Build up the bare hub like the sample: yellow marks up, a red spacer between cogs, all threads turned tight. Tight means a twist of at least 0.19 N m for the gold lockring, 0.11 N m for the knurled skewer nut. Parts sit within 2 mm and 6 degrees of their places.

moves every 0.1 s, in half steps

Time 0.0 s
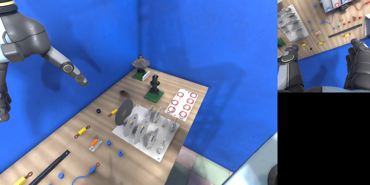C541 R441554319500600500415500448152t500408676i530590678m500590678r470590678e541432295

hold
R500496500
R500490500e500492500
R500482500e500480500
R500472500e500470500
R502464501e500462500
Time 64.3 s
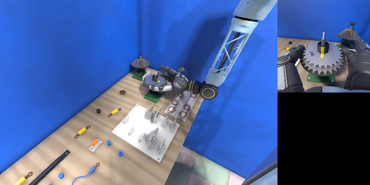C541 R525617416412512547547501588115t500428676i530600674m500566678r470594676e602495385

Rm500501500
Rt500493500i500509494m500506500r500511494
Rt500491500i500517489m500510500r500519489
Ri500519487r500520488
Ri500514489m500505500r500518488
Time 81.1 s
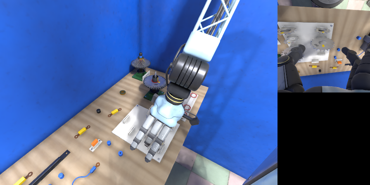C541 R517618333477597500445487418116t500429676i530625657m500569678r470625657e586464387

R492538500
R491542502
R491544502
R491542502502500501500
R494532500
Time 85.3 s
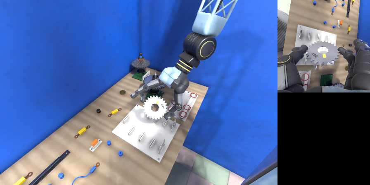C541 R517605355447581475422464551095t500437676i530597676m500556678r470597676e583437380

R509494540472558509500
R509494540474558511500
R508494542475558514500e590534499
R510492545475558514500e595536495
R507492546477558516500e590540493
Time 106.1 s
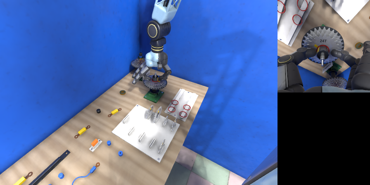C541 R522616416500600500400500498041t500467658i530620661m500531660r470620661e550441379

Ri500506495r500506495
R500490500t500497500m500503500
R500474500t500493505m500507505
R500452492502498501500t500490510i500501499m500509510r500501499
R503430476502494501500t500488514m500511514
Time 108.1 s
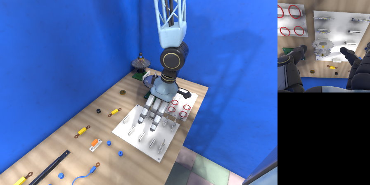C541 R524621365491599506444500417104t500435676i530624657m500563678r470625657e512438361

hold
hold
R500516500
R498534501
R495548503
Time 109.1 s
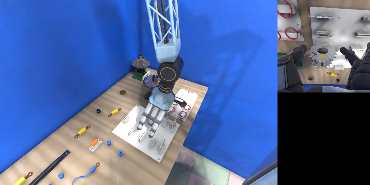C541 R523634366491599506444500417104t500435676i530624657m500563678r470625657e508452363

hold
hold
Rt500504500m500496500
R499500502t500507500m500493500
Rt500510500m500490500
Rt500510500m500489500
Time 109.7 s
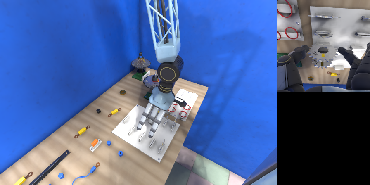C541 R523634366491599506444500417089t500442676i530624657m500555678r470625657e508452363

Rm500495500
Rt500494500m500499500
Rt500497500i500498502m500494500r500498502
Rt500501500i500494505m500489500r500493506
Rt500507500i500493506m500485499
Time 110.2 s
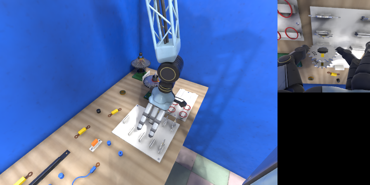C541 R523634366491599506444500417086t500441676i530621660m500550678r470621660e508452363

Rt500508500i500492506m500488499r500492506
Rt500510500i500492506m500488499r500492506
Ri500492506r500492506
R502496501t500512499i500492505m500485498r500492505
R502482501t500515499i500492505m500479497r500492505
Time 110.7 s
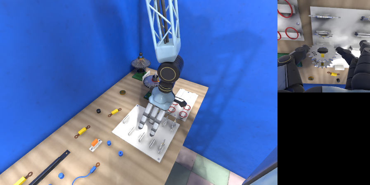C541 R523634366491599506444500417084t500442676i530609669m500549678r470609669e508451363

R501464502501502502500t500516499i500492505m500478497r500492505
R500444508500510506500i500492505r500492505
R502436515500520515500i500492505m500477497r500493504
R504444522498532527500e592448535
R506460523495542538500e596476543
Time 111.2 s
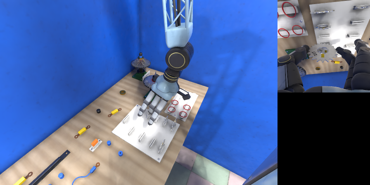C541 R523620370480598508431492428083t500443676i530599675m500549678r470599675e519439366

R506472523491546543500e591500544
R505480518486546546500i500499500r500498501e581516543
R505484518485546545500e568528539
R505486518483544545500e572534538
R503488520481542544500i500498501e596534543
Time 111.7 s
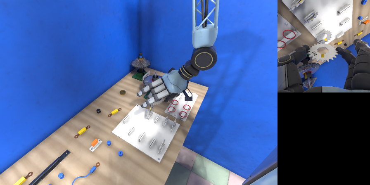C541 R524615375448585512419456463083t500443676i530597675m500549678r470598675e538442376

R505488520477542543500e625534543
R505486524475544541500
R505490524474544540500
R502488528472544540500
R502488528468544539500
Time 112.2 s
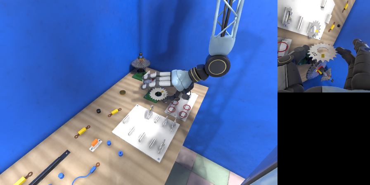C541 R524612382428567519433426507083t500443676i530595676m500549678r470598676e568450384

R504488528466544538500
R502486530466544536500
R502486530467544534500
R501486532465544534500
R502486530465544534500
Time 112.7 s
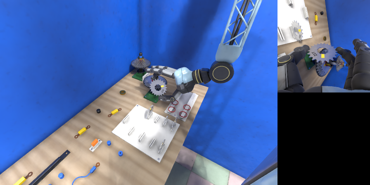C541 R524608390420551532470420552083t500443676i530595676m500549678r470598676e591458385

R502484530465544535500
R502484530465540535500
R502486530464538537500
R501486532465536540500
R501486532465534542500
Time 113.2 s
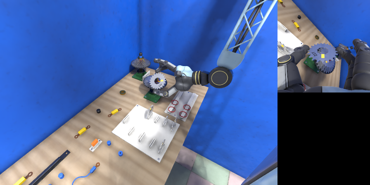C541 R525604398419537546518440578083t500443676i530595676m500549678r470598676e609467383

R501486532466530546500
R500486529465526548500
R502486530464522550500
R502488534464518550500
R502496544469512547500
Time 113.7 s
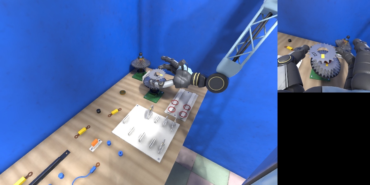C541 R525600407418518554552483584083t500443676i530595676m500549678r470598676e625480379

R501502559473508542500
R501524552483506528500
R502546536
R500552515
R501542504
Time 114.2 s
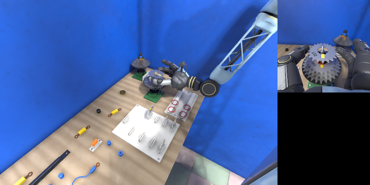C541 R525608417417509555556500583083t500443676i530595676m500549678r470598676e627494377

R501524498
hold
hold
hold
R498500499499500498500
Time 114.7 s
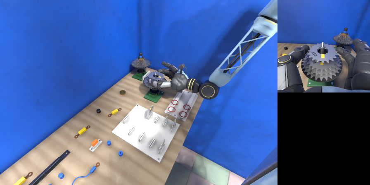C541 R525610417418510556556500583083t500443676i530595676m500549678r470598676e626497377

R496502499497502495500
R494504498497504495500
R496504499
R498504501
hold
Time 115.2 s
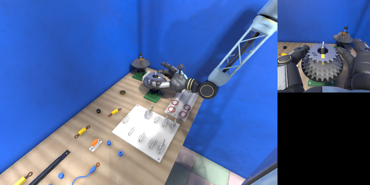C541 R524611417419513557558500582083t500443676i530595676m500549678r470598676e626496377

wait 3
R502500501
R502500499
R501500498
hold
R498500499
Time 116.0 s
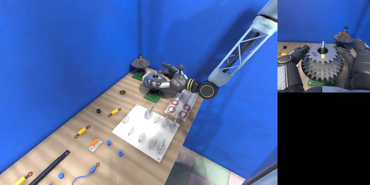C541 R525611417419513557558500582083t500443676i530595676m500549678r470598676e625496377

hold
R499502502
hold
hold
R501500498
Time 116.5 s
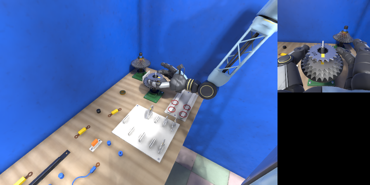C541 R524612417419513557558500582083t500443676i530595676m500549678r470598676e625496377

hold
hold
hold
R498502499
R500506500
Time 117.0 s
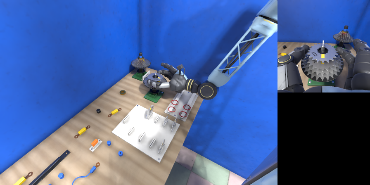C541 R524612417419513557558500582083t500443676i530595676m500549678r470598676e625497377

R500508500
R500508500
R498508499
R500508500
R500508500
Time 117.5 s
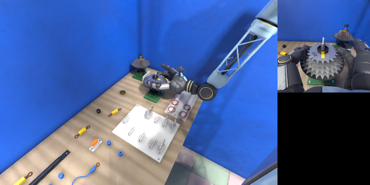C541 R525614417419513557558500582083t500443676i530595676m500549678r470598676e625499377

hold
hold
hold
Rt500509500m500486498
Rt500502500m500498500
Rt500499500m500501500
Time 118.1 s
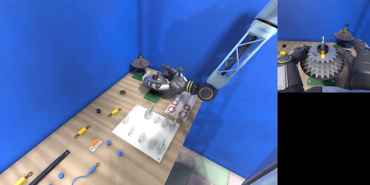C541 R525615417419513557558500582085t500442676i530595676m500550678r470598676e625499377

hold
Rt500499500
Rt500499500m500501500
Rt500496501m500504500
Rt500494501i500504498m500505500r500503498
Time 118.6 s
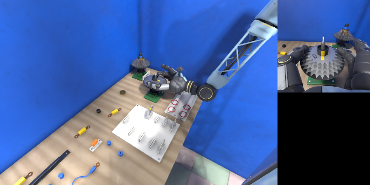C541 R524615417419513557558500582091t500439676i530595676m500553678r470598676e625499377

Rt500491500i500516491m500507500r500515491
Rt500491500i500517490m500509500r500520487
Rt500492499i500516490m500509500
Ri500515489r500514490
Rt500498499i500512490r500509493
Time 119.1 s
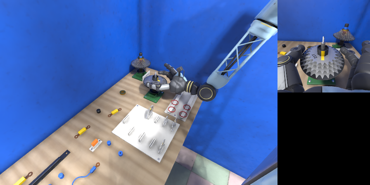C541 R525615417419513557558500582113t500428676i530618663m500564678r470620661e625499377

Ri500509493r500506495
Rt500502500r500503497
R501494498t500506500i500502498m500498500
R501478498t500509500m500494500
R507460496498502499500t500512500m500491500
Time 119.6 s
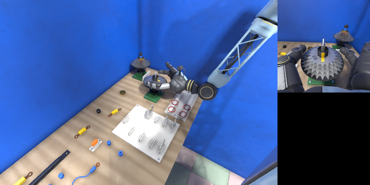C541 R525612417419513557558500582103t500434676i530621661m500561678r470624657e625498377

R523446484495502496500t500510500m500489500e531436494
R540452472483502493500t500508500m500489500
R552480463467504486500t500506500m500488497
R552508463452506478500t500506500m500488492
R549522467447508474500t500507500m500488487
